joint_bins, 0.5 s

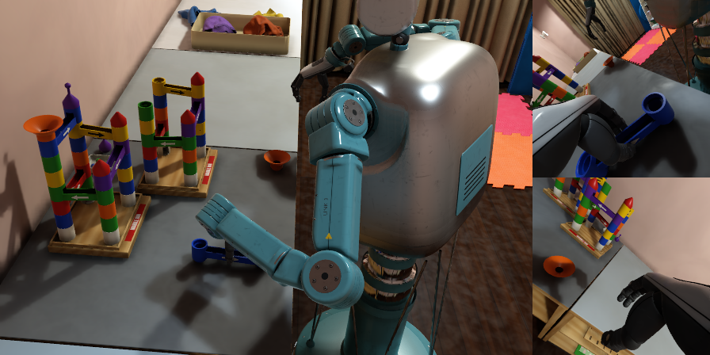R joints 69 73 -69 127 62 -55 28, 460 -251 899, 0 0 -100, 87 50 0, 57, tips 15 11 124, 21 82 126, 4 83 126. L joints -35 38 30 130 77 -70 -55, 263 338 774, 0 0 -100, -57 82 0, 20, tips 15 -27 124, 21 -61 126, 4 -62 125. Torso joints 256. Base. Camera -381 1066 1663, 50 -66 -57, -78 -63 4

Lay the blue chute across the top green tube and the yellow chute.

128 128 128 128 128 128 128 152 128 128 128 128 128 128 128 128 128 171 162 121 141 124 117 207 13 128 128 128 128 128 128 128 128 128 128 128 128 128
